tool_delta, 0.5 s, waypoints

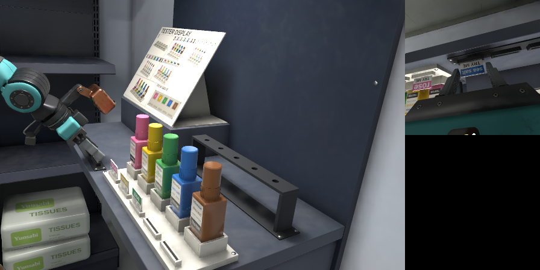R -258 328 805, 57 74 35, -52 0 85, 60. Camera 1165, 3 31 95, 100 -9 0

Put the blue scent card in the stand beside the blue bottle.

R504500503500500500460
